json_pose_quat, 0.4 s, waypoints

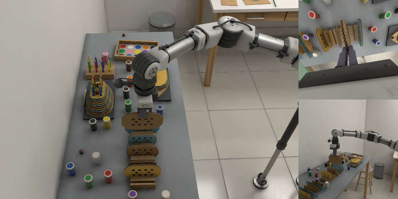R 882 92 218, 5 -5 -100, 3 -100 5, 6. Base. Camera 889 808 1032, -3 -69 -72, -100 4 0
{"arm": {"position": [0.882, 0.092, 0.218], "rotation": [0.023, 0.999, 0.016, 0.022], "gripper": 0.006}, "base": [0.000, 0.000, 0.000]}

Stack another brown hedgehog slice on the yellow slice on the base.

{"arm": {"position": [0.857, -0.005, 0.207], "rotation": [0.150, 0.964, 0.164, 0.144]}}
